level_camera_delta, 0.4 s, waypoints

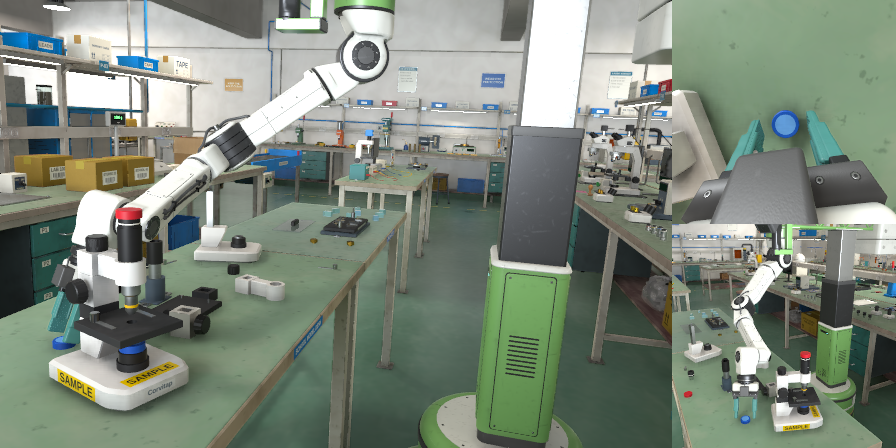R -472 393 922, -24 93 -26, -73 0 68, 58. Base. Camera 422, 1 19 98, 100 -5 0

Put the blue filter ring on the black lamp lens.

R498510498500500500475 B500500499
